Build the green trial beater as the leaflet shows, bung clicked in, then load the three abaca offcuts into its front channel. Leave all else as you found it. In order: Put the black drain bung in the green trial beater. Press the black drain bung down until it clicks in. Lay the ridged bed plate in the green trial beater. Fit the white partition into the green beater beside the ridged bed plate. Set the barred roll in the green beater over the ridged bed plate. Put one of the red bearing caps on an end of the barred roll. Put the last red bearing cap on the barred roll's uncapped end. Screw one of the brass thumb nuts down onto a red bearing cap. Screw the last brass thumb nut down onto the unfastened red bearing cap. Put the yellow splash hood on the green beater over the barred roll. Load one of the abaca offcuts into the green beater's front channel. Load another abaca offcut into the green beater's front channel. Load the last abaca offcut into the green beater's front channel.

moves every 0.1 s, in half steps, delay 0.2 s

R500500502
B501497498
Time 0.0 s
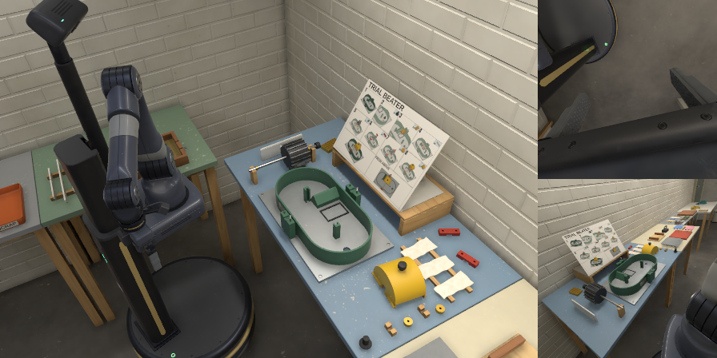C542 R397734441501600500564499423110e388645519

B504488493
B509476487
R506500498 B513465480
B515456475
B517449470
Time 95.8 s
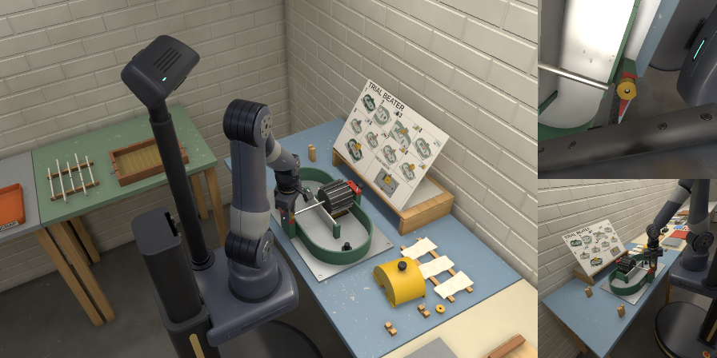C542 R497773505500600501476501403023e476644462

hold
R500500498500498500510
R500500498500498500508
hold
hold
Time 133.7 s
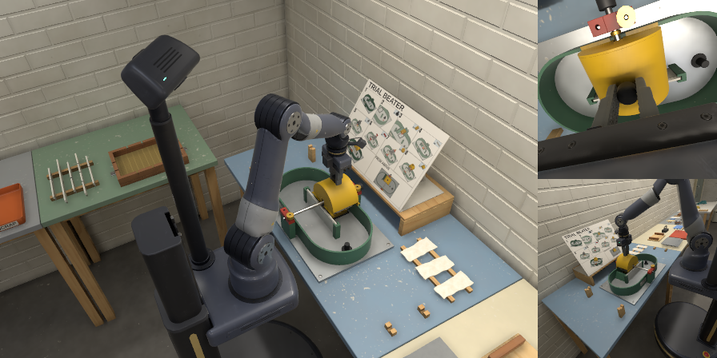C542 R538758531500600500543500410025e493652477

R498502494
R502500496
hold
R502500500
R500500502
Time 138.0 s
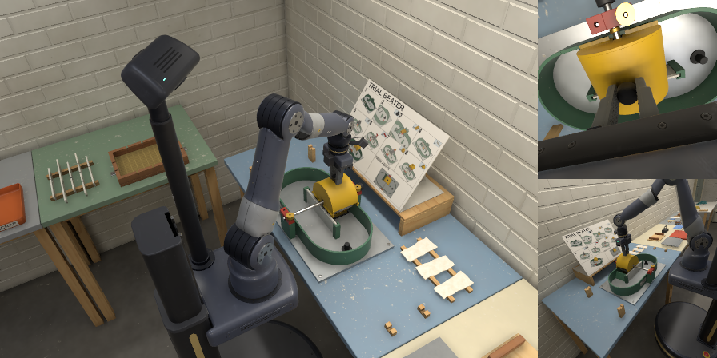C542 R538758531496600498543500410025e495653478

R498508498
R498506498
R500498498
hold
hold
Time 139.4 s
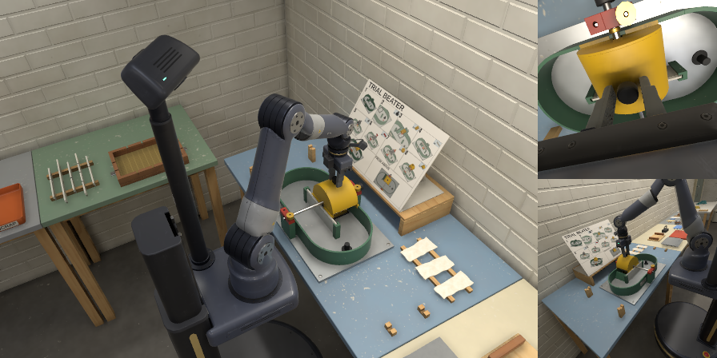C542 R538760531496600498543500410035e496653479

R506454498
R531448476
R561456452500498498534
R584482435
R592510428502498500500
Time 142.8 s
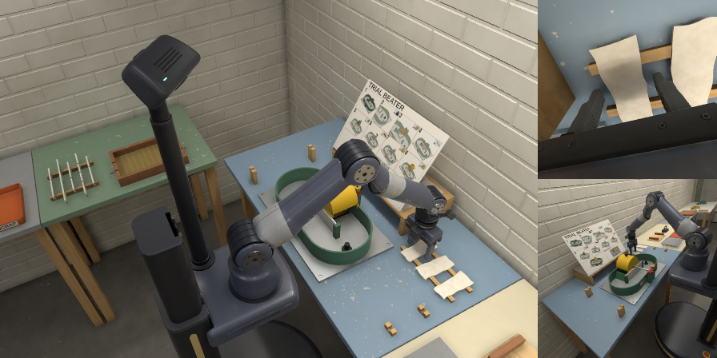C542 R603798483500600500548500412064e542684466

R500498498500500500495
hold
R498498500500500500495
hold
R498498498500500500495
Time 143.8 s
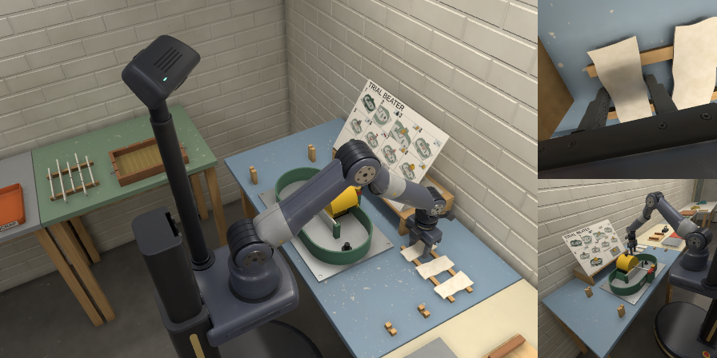C542 R603798483500600500548500412051e541683466

R476418497500498500500
R452424497500484500500
R428444496500468500505
R408464496500454500500
R392478497500442502500
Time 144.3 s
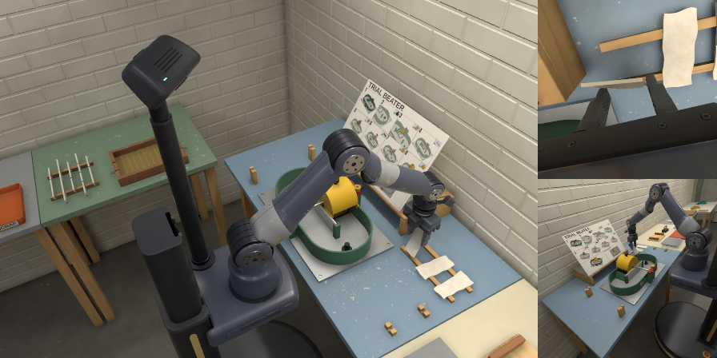C542 R595780482501600500555500416051e529668464

R377486496500436502500
R372490496500436502500
R374490498500436500500
R382492503500434502500
R390494509500434502500
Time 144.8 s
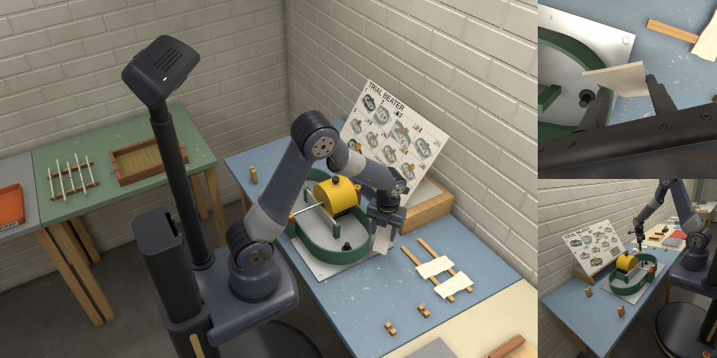C542 R564775482501600500591499458050e508653461

R401494514500436502500
R398494530500442502500
R391494547500450502500
R408496562500452500500
R434500568502452502500
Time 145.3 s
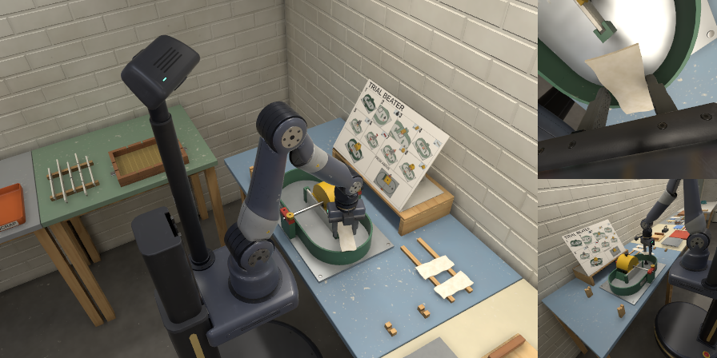C542 R534774487500600500599500516050e490647461

R459512555502468502500
R480520533502488502500
R493514516
R498504506500500500500
hold
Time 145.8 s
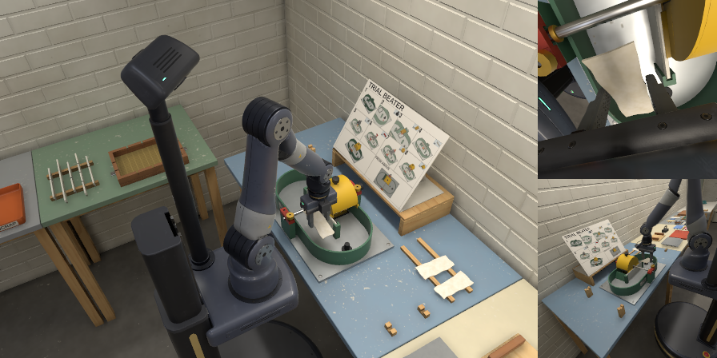C542 R520776500500600500590500543050e488647467

hold
hold
hold
R502500498
R504500498
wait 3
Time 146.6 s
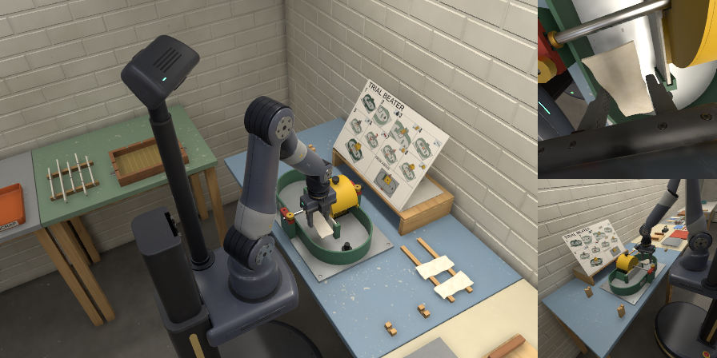C542 R521776501500600500590500543050e488647467

R500526498
R500550502
R495560512
R488558525
R484552531
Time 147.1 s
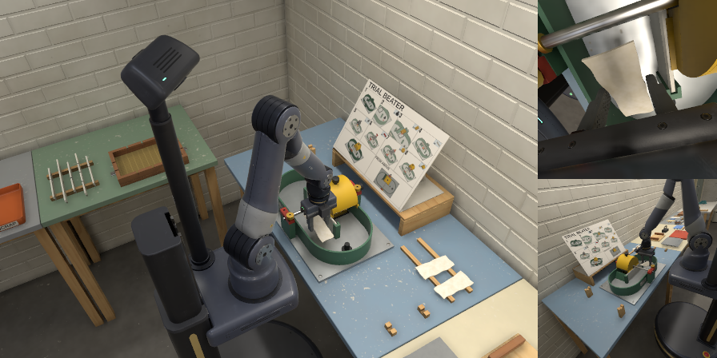C542 R520785502500600500590500543050e494651474

R484542529502500500500
R489534521
R495526508
R498514502
hold
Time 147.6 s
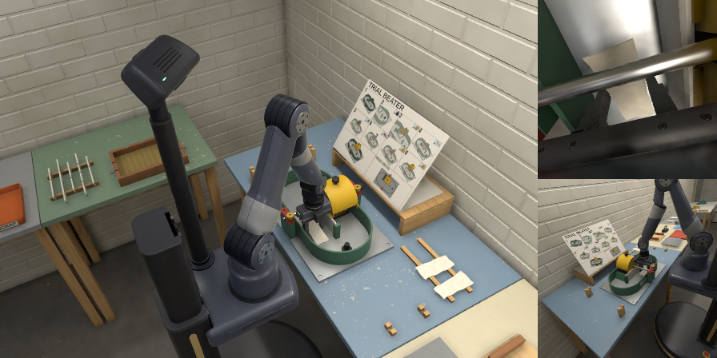C542 R517797508500600500590500543050e500658486

hold
hold
R500498498500500500510
R500498498500500500507
hold
R500500498
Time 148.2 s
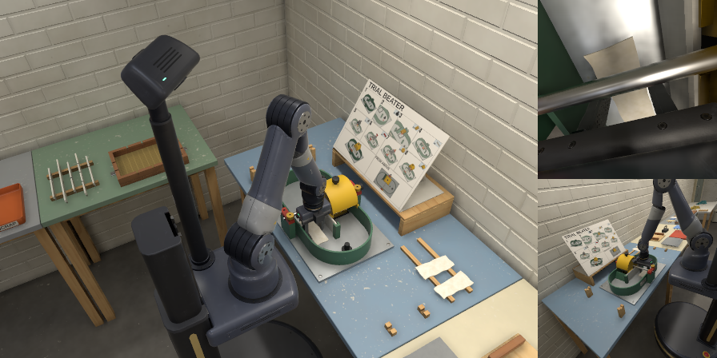C542 R517797509500600500590500543056e500659487

R500486498
R500460498
R500432498
R500410498
R513408477500508500500
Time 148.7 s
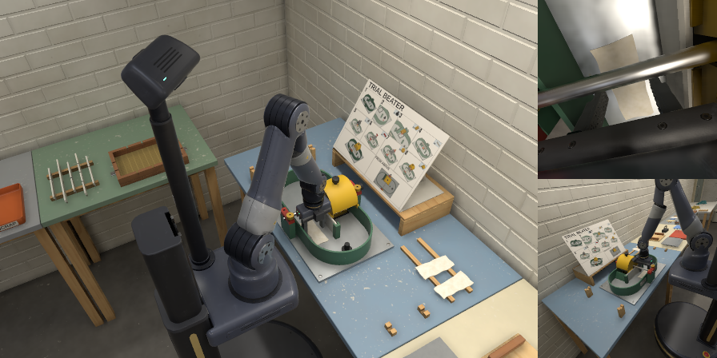C542 R517791509500600501590500543057e495654480

R532426442500524500500
R557450418500534500511
R577472411498534500500
R591490416498538500500
R601500422498544500500
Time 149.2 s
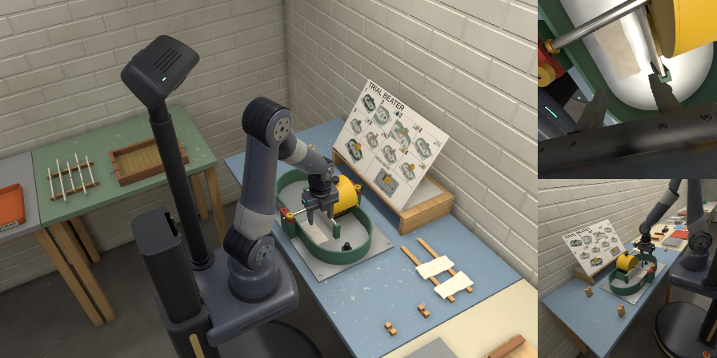C542 R526772496500600501596499526065e488646461

R606508429498550500500
R610512433498558500500
R610516439498556500500
R613518443500552498500
R617520445500548498500
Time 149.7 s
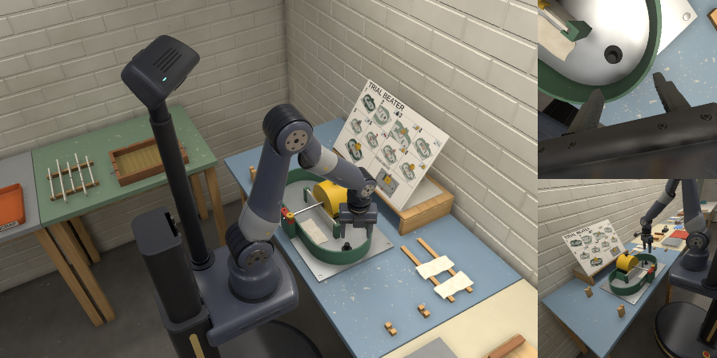C542 R554773476499600500598501481068e505651458

R617522445498546498500
R613522447498544498500
R615520445498546498500
R613520445500546500500
R615520445500548500500
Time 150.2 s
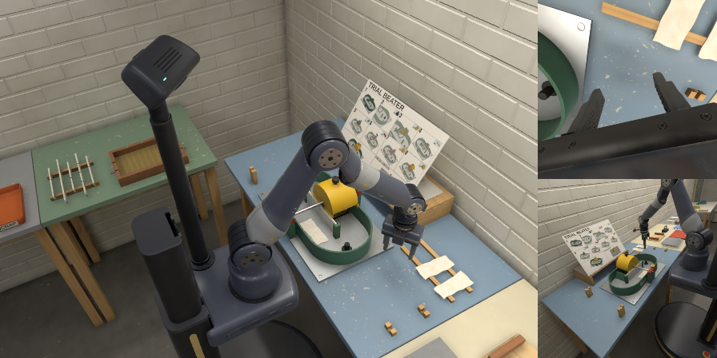C542 R585777462500600500580500441068e526664453

R605520451500546498500
R591518456498544498500
R570518466498534498500
R551520475500516498500
R529516484
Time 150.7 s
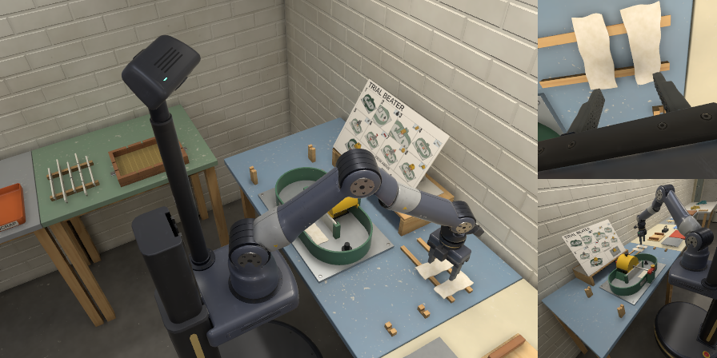C542 R613782449499600500549500413068e543682447

R512506495
hold
hold
R498498500
hold
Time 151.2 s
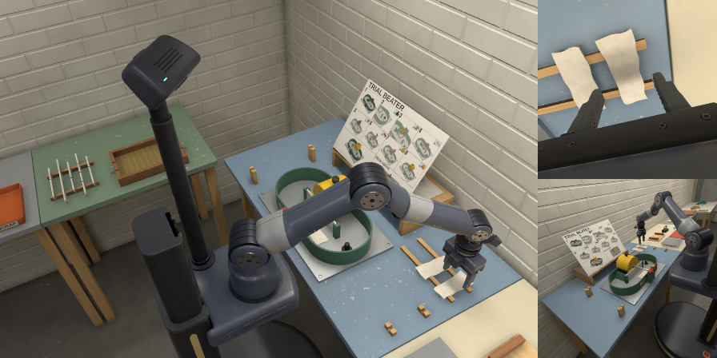C542 R619785446500600500545500411068e546686446

hold
R496496500
hold
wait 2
R502518502
R506536502500502500500
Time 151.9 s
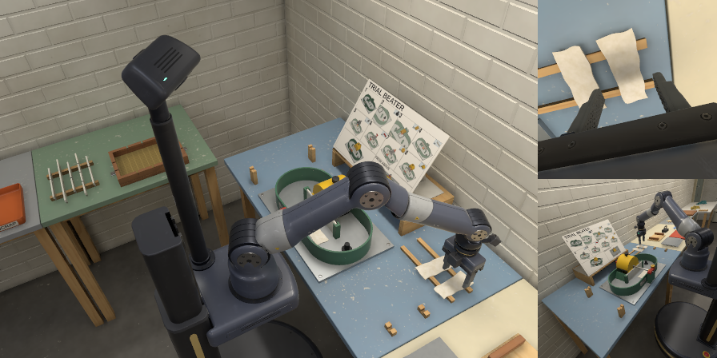C542 R619785446500600500545500411068e545685446

R506546502
R500546500
R498542500
R498532500500500500495
R498516500
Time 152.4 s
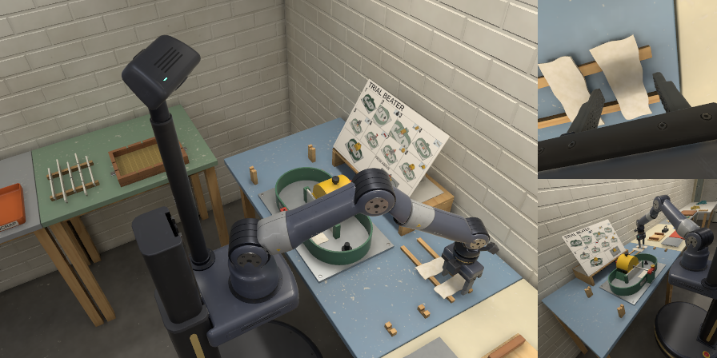C542 R620797447500600500545500410068e549693446

R498504500500500498495
R498498498
R498498498500500500495
hold
R498498500500500500495
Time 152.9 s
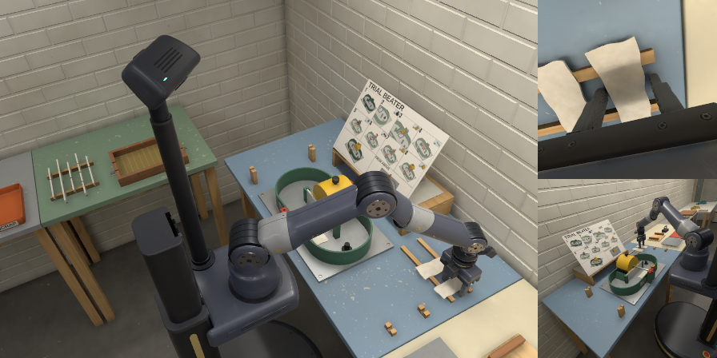C542 R620799446500600500545500410054e550694446

hold
R498498500500500500495
hold
R498494500
R498476500
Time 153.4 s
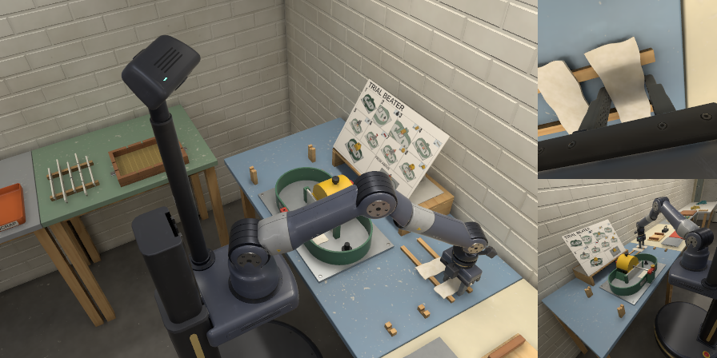C542 R620799447500600500545500410048e550694446

R494458500500500500495
R471452510500502500500
R441454522500510500505
R420462531500530500500
R410470536500550500500
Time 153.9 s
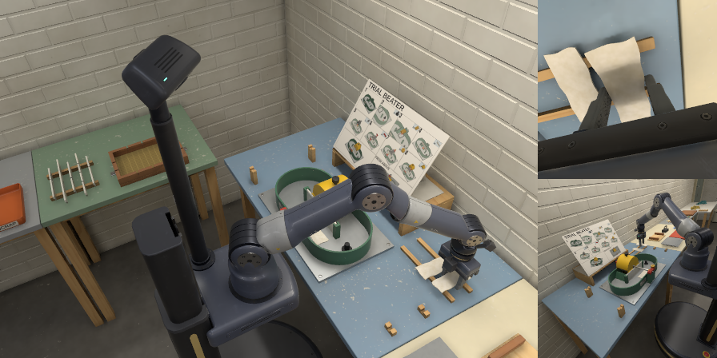C542 R614790449500600500542500409047e544684448

R398470540500556500500
R384468543500554500500
R383468547500552500500
R383470549500554502500
R383472553500556502500
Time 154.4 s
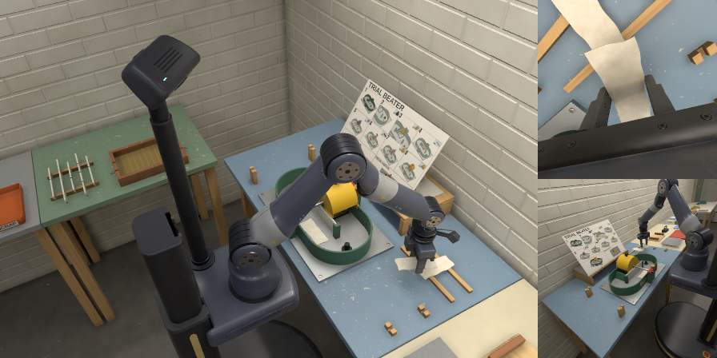C542 R586782460501600500494500400047e526664453

R385476555502556502500
R388480561502554500500
R388482565500550500500
R392484569500548502500
R394488571502548502500
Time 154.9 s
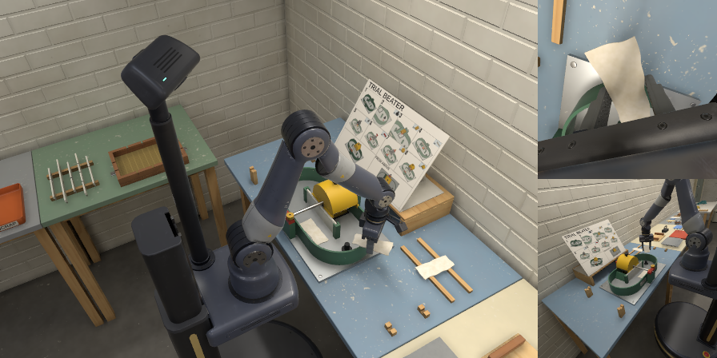C542 R555776476500600499446500416047e505651459

R396492575502550500500
R403494576502550500500
R420498565502546502500
R441502548502538502500
R460510537500524500500
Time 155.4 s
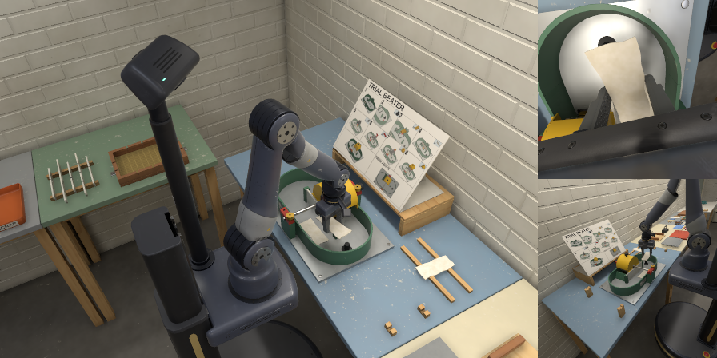C542 R528774495500600500415500448047e489647464

R472516526
R485512513
hold
R500500500
hold
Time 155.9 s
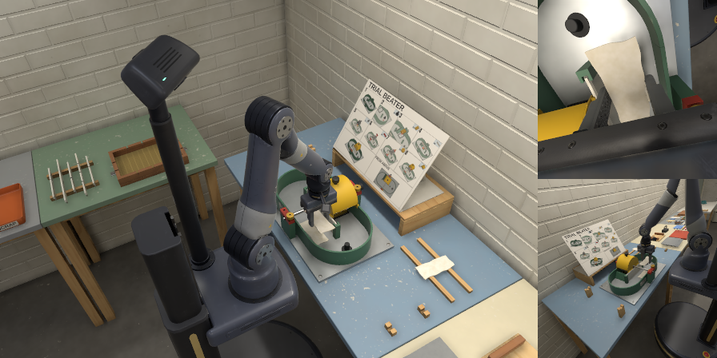C542 R521776501500600500410500457047e488648467

hold
hold
R502500498
hold
R502500498
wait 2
R498524496502500502500
R496548496
R493558510
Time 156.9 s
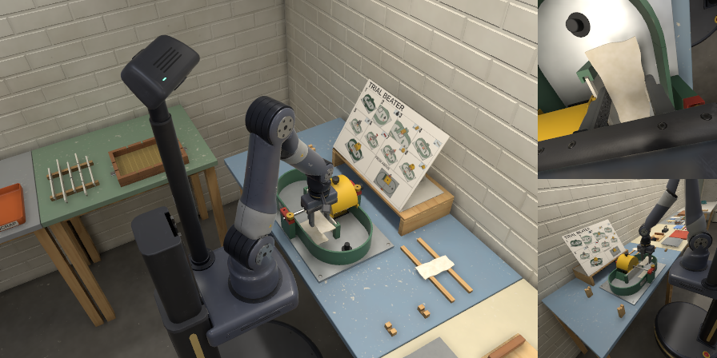C542 R521778501500600501410500457047e490648469

R488554525
R484548531
R484540529
R489532521
R495524508
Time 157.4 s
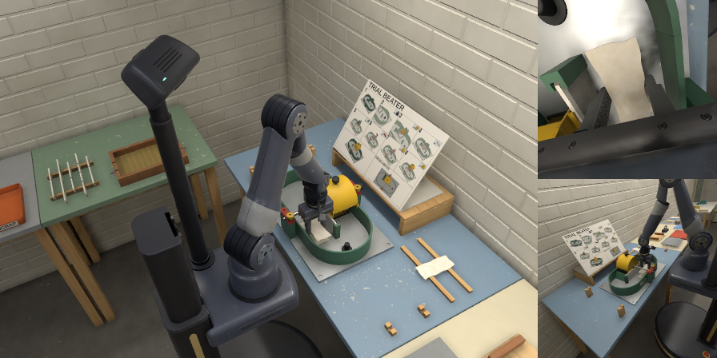C542 R518793507499600500410500457047e498656483

R498514502
hold
hold
hold
R500498498500500500510
R500498498500500500507
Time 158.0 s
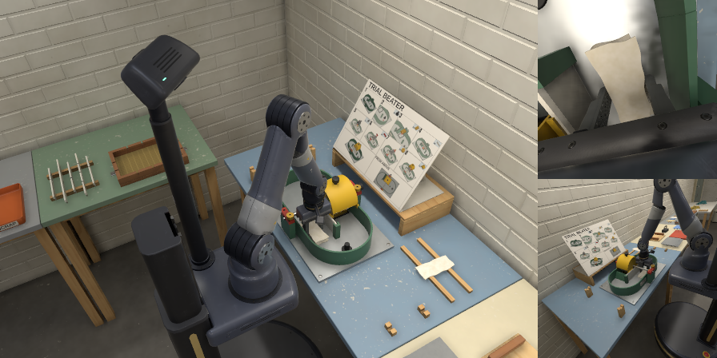C542 R517796509499600501410500457047e500658486

hold
hold
R500484498
R500456498
R500428498
R502404496
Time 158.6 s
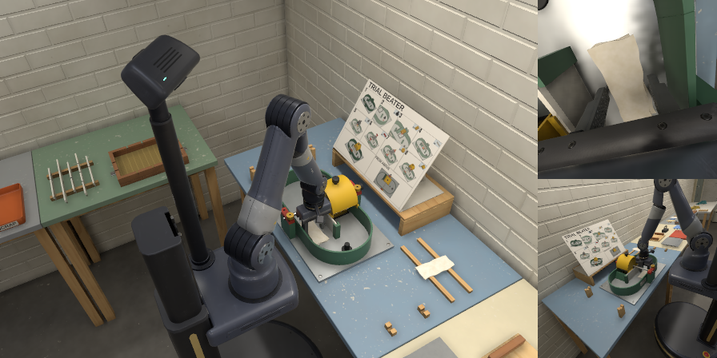C542 R517794509499600501410500457054e497656482

R511404477500492500500
R527422444500476500500
R549452419500464500515
R570486407500460500500
R593508410498454500500
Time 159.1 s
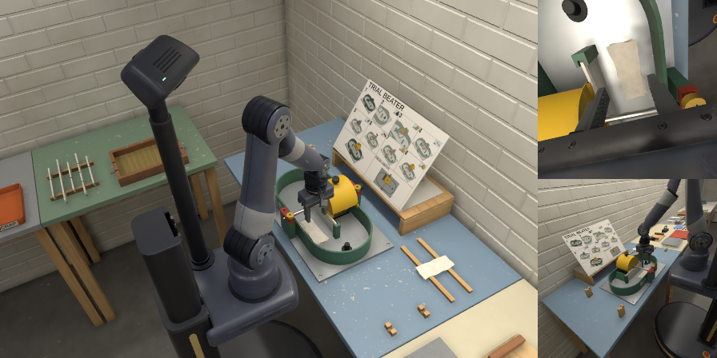C542 R521771501500600501415500447054e485646462

R609514421498448500500
R618512437498442500500
R625512446498434498500
R630512456498434498500
R632510462500440498500
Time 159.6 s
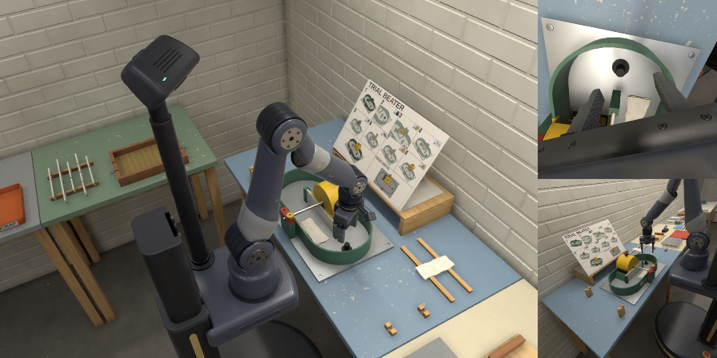C542 R549772480499600501449500414069e502650459

R630510468500446498500
R632512468500446498500
R630512470500446498500
R630512470500440498500
R615518473500446498500
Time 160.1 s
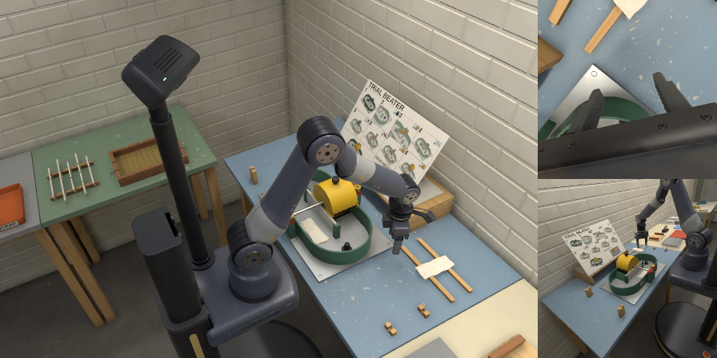C542 R585775471500600501502501400069e524663457

R593526476500462498500
R567534484500476498500
R540542492
R518536497
R506516498
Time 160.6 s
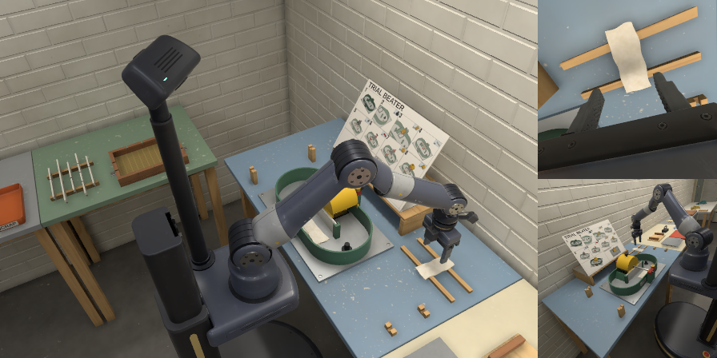C542 R610781465500600501538501408069e540679455

hold
hold
hold
hold
hold
R496498502
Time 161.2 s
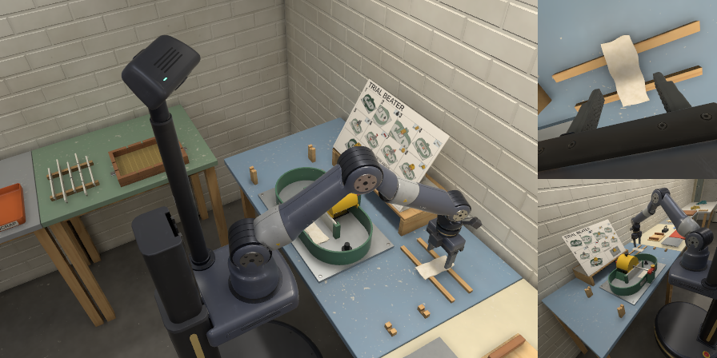C542 R612785464500600501538500408069e541680455

hold
R496498500
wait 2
R498518498498500502500
R498536498
R500548498
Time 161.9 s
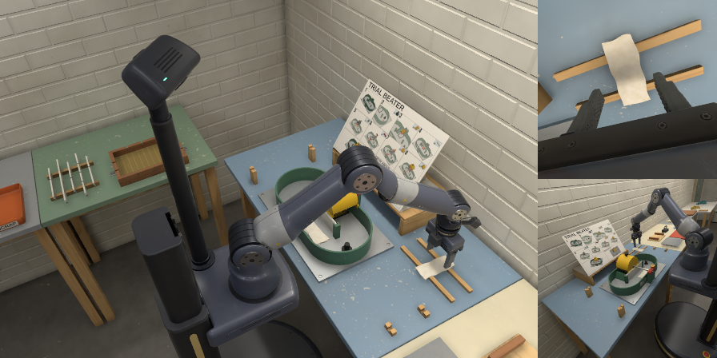C542 R612785465500600500538500408069e542681455

R498546498
R498540498
R498532498500500500495
R500518498
R498506500500500500495
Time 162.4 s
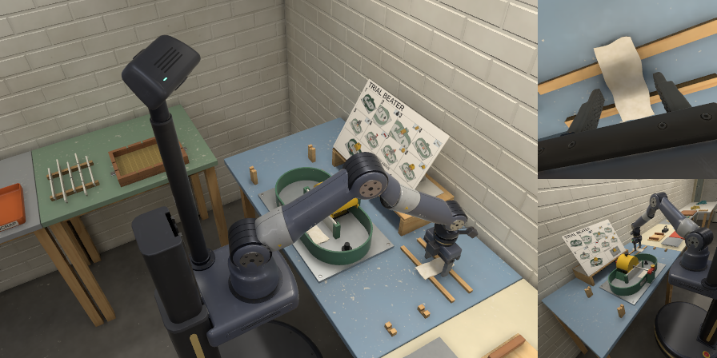C542 R612797464499600500538500408069e546688456

R498496500500500498495
R498496500
R498498500500500500495
hold
R498498498500500500495
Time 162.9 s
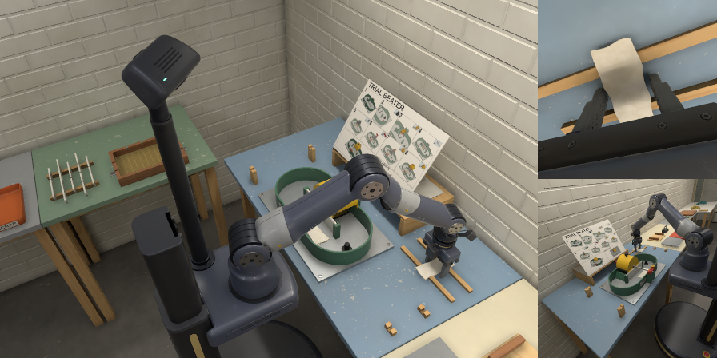C542 R611799464500600499538500408055e546688456

hold
R500498498500500500495
hold
R498498500500500500495
R498494500
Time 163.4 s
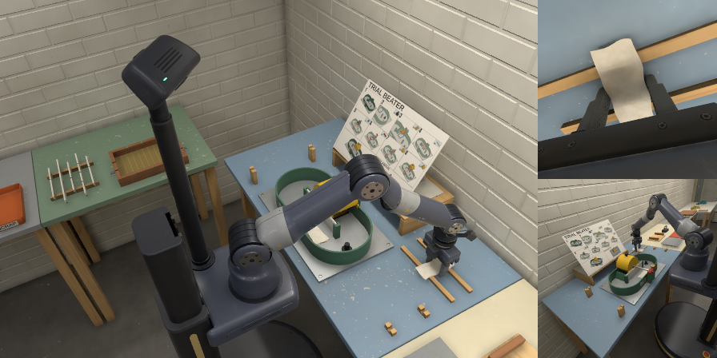C542 R612799464499600499538500408051e546688456

R498476500
R496454500
R476436503
R456428509500504500500
R435438516500524500500
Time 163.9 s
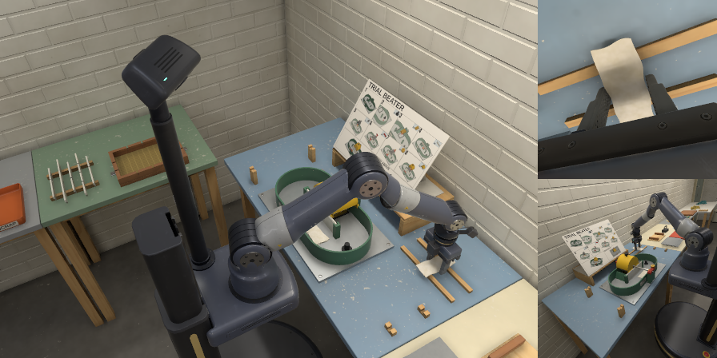C542 R611792465500600499538500408050e542682456

R417456519500548500500
R399468524500558500505
R382468529500560500500
R376472532500560500500
R374474536500562500500
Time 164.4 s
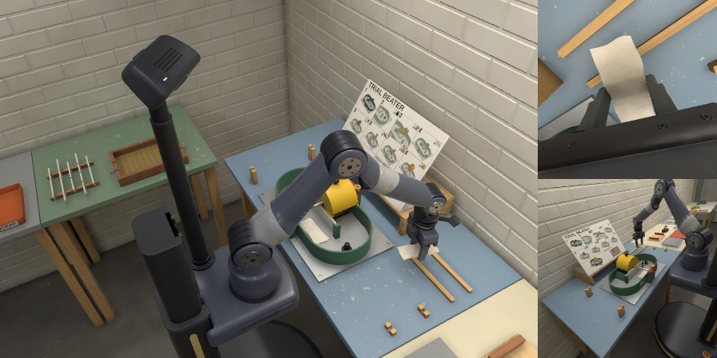C542 R589779470500600499503499400050e524663458

R378478540500562502500
R378482544502562502500
R379486548502560500500
R379488554500554500500
R384494561500552502500
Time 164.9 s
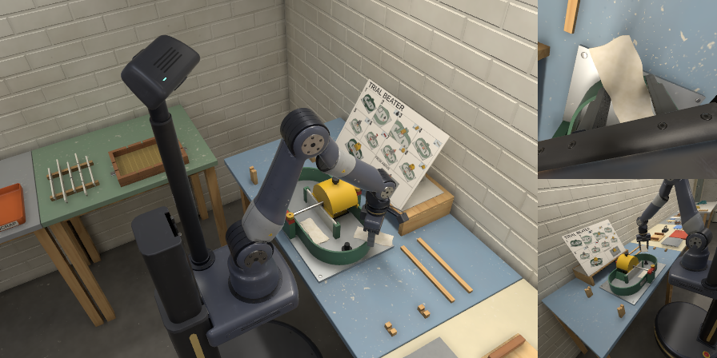C542 R555773481500600500448500415050e502650460

R390500565502554502500
R411504556502552500500
R431508544502546500500
R452514533500528502500
R469518524
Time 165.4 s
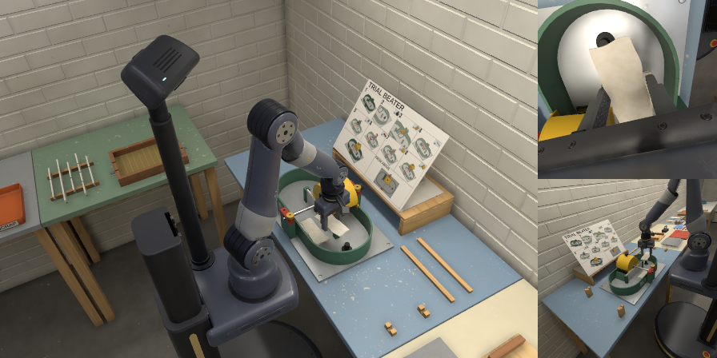C542 R527773496500600500414500450050e488647464

R485514513
R494506502502500500500
R500500498
hold
hold
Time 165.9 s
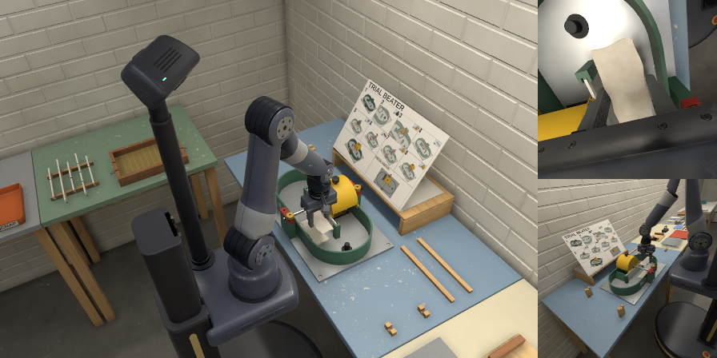C542 R521776500499600500410499457050e488647467

hold
hold
R502500498
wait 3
R500524502
R498548504500500498500
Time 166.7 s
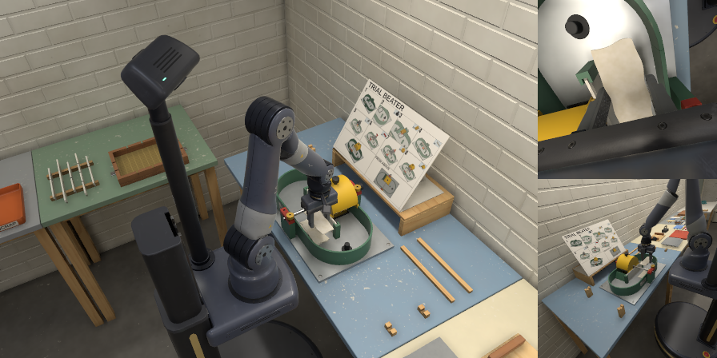C542 R521776500499600500410500457050e489647467

R493558514
R488554525
R484548531
R486538531
R489530521
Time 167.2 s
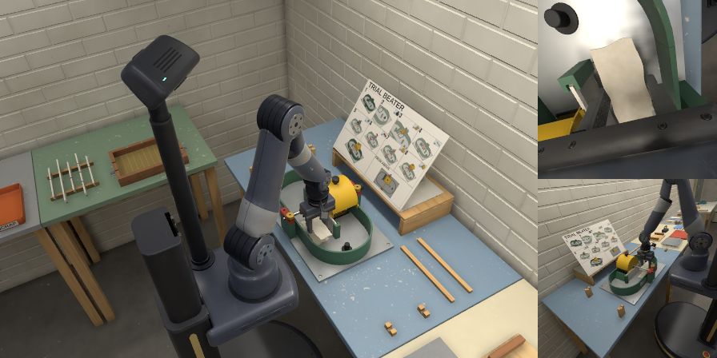C542 R519789504500600500410500457050e497654480

R495524508
hold
R500502500
hold
R500500498
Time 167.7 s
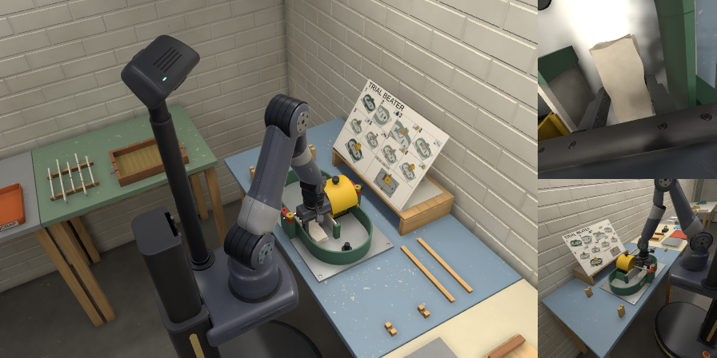C542 R517796509500600500410500457050e499658486

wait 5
R500498496502500500510
R500498496502500500507
hold
hold
R498484500
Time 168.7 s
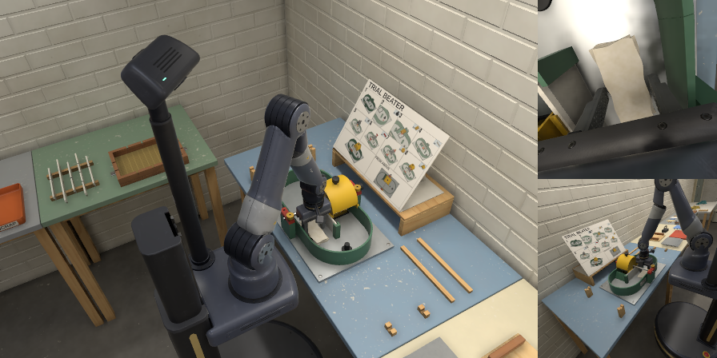C542 R517796508500600501410501457057e499658485

R500454498
R500424498
R500400498
R500388498
R502386498
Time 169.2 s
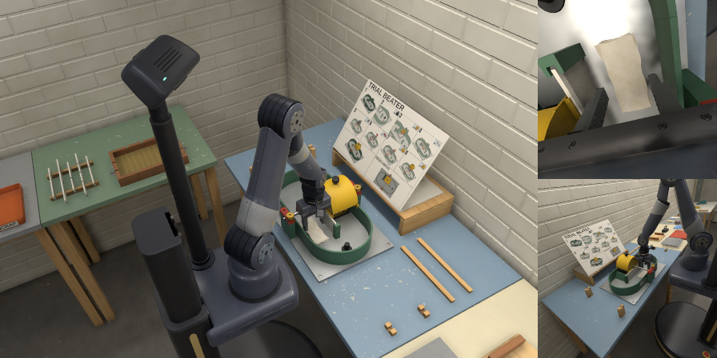C542 R517784508500600501410501457057e490650474

R502398498
R502422498
R500452498
R500480500
R500496500498500500500
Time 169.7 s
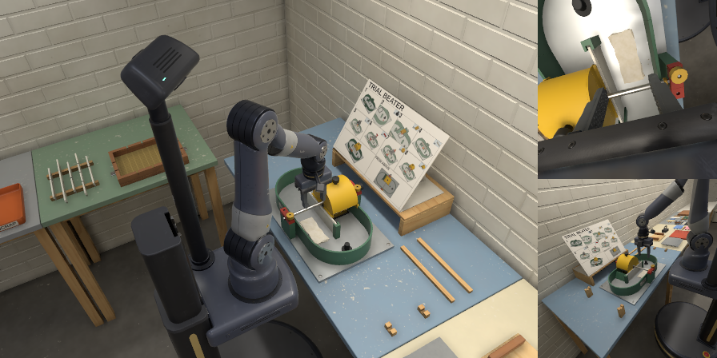C542 R517758508500600501410501457057e477644457

hold
hold
hold
hold
hold
